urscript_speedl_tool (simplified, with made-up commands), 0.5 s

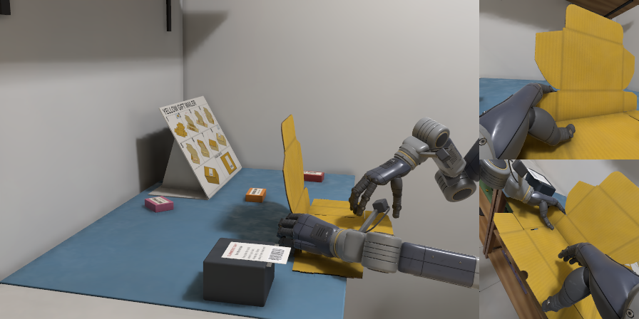R 346 388 1206, -14 99 -4, -96 -14 -25, 90, tips 15 -6 125, 21 99 126, 4 100 125, -12 100 122, -28 100 105. L 149 411 1096, -15 53 84, 86 48 -15, 54, tips 25 -18 124, 22 -90 125, 4 -84 125, -12 -84 122, -27 -83 109. Base. Camera 1253, 0 21 98, 100 -1 0

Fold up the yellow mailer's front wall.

right: speedl(in_tool([0.001, 0.000, 0.000, 0.00, 0.00, 0.00]), a=5)
right: rq_move(15)
right: set_thumb([0.000, 0.000, 0.000])
right: set_index([0.000, 0.000, 0.000])
right: set_middle([0.000, 0.000, 0.000])
right: set_ring([0.000, 0.000, 0.000])
right: set_little([0.000, 0.000, 0.000])
left: speedl(in_tool([-0.023, -0.052, 0.021, 0.00, 0.00, 0.00]), a=5)
left: rq_move(94)
left: set_thumb([0.000, 0.000, 0.000])
left: set_index([0.000, 0.000, 0.000])
left: set_middle([0.000, 0.000, 0.000])
left: set_ring([0.000, 0.000, 0.000])
left: set_little([0.000, 0.000, 0.000])
set_base([-0.061, -0.002, 0.000])
